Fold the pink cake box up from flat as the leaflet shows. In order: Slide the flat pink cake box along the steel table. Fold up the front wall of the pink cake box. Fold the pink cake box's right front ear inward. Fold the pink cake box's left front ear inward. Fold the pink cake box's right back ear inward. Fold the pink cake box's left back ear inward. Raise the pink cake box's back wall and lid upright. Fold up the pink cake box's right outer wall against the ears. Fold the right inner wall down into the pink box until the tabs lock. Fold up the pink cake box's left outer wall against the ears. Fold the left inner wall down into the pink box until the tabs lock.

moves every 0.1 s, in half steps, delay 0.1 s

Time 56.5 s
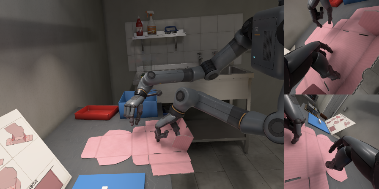C514 R484598508483595474448469420018t517522623i525569625m506544575r487540566e589550558 L522611480508600498594491466052t517499624i528405624m506457574r487459567e599572407

R501544466502496497500
R502542474502496497500 Li499510502
R500508497500500500500 L505520496
R498472519 Li499511502
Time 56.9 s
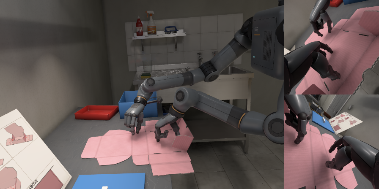C514 R485606502485596476449472419018t517522623i526570625m506544575r487540566e587552553 L522611480508600498594492466052t517499624i528406625m506457574r487459567e599572407

R500462537498504503500
R499468542 Li499511501
R498482526497502500500
R497494508 Li499512500
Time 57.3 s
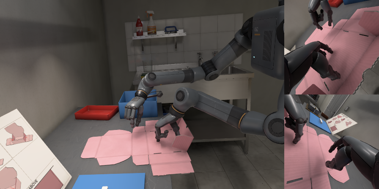C514 R485598509483595475448470420018t517522623i526570625m506544575r487540566e589551557 L522611480508600498594492466051t517499624i528406625m506457574r487459567e599572407

R497502500 Li499512500
Li499512500
R499500502501502498500t499497500i500503500 Li499513500
R504496508504514491500t500492500i501509500
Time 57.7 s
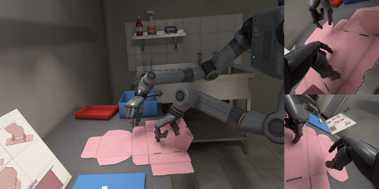C514 R484598509483595474448469421018t517522623i526570625m506544575r487540566e590551558 L521611480508600498594492466051t517499624i528407625m506457574r487459567e599572407

R508492516506524482500t500487500i501514500e512494524 Li499513501
R508488526507530480500t500484500i501516500e511490526
R506488535508532479500e510492520
R508488536507532478500 Li499513501
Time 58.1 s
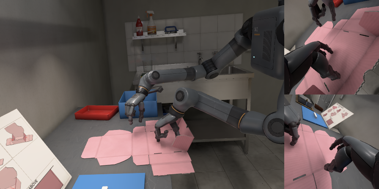C514 R486596514491598482431481431040t517508624i527586625m506544575r487540566e592550562 L521611480508600498594492466051t517499624i528408625m506457574r487459567e599571407

R507488538507530478500
R505488536508530479500
R504488535508530479500
R502490534508530476500 Li499513501
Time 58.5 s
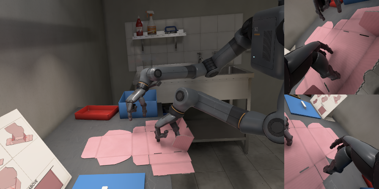C514 R488594522504599488414497448046t517503623i527589625m506544575r487540566e593548565 L521611480508600498594492466051t517499624i528408625m506457574r487459567e599571407

R500492533507530478500
R499496532508530479500
R499500532510530477500
R496504529508530479500 Li499514501
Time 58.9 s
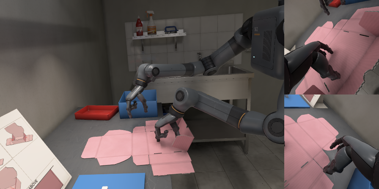C514 R489592530518598491406515470046t517503623i527589625m506544575r487540566e590546565 L521611480508600498594492466051t517499624i528408625m506457574r487459567e599571407

R490510527508530479500
R488518523510530477500
R488524516508530479500
R491532506508530479500 L505514496
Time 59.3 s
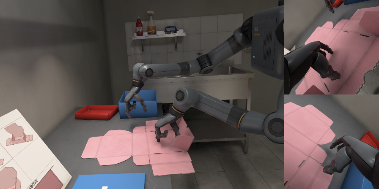C514 R488595536533594491406532494046t517503623i527589625m506544575r487540566e584543562 L521611480508600498594492466050t517499624i528409625m506457574r487459567e599571407

R491536498508530479500 L504510495
R493534492508530479500 L502512494502500504500i499510500
R495532486508528479500 L502514494507500518500i499506500
R498524486507518488500 L506514492508498523500i500502500
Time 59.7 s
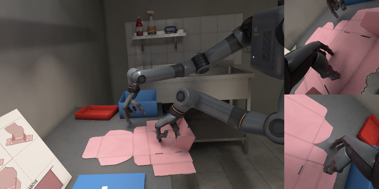C514 R486602535545588487413547517046t517503623i527589625m506544575r487540566e577540552 L521611480505600500594496466046t517499624i527417626m506457574r487459567e600572406

R500516493504508495500 L505514494509498524500i500499500
R501508498 L504514495511498526500i500497499
L504516495509498524500i501495499
L502514497506500515500i501493499
